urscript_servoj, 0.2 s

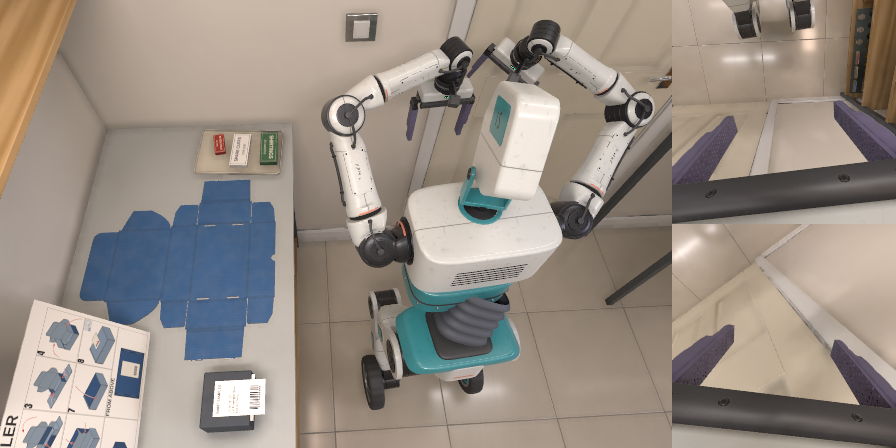R joints 125 40 -80 96 -76 102 -74, 474 -172 1089, 38 8 -92, 66 68 33, 128. L joints 135 13 -97 85 -47 97 -108, 373 13 1047, 0 0 -100, 0 100 0, 128. Torso joints 215. Base. Camera -453 428 2005, 51 -9 -86, -15 -99 1
servoj([2.1749, 0.7035, -1.4046, 1.6842, -1.3320, 1.7835, -1.2845]) # right
rq_move(0) # right
servoj([2.3544, 0.2240, -1.6938, 1.4870, -0.8151, 1.6963, -1.8771]) # left
rq_move(0) # left
set_torso([0.215])
set_base([0.000, 0.000, 0.0000])

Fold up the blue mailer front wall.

servoj([2.1766, 0.7045, -1.4037, 1.6877, -1.3317, 1.7837, -1.2820]) # right
servoj([2.3568, 0.2258, -1.6927, 1.4909, -0.8151, 1.6955, -1.8750]) # left
set_base([0.003, 0.000, 0.0008])
